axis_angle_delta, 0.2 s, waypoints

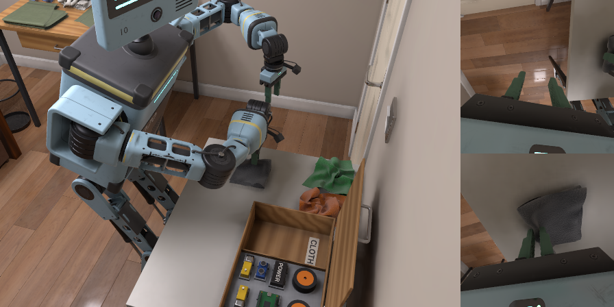R 398 129 38, -1 -6 -100, -4 -100 6, 12. L 403 360 155, 1 0 -100, -33 -94 0, 48. Base. Camera 643 -932 1096, -22 69 -69, 96 29 -2

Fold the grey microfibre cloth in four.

right position: 0.9 -3.0 6.0; rotation: 0.69 -0.72 -0.03 0.7; gripper: 0.7
left position: 0.0 0.0 0.0
base: 0.0 0.0 0.0
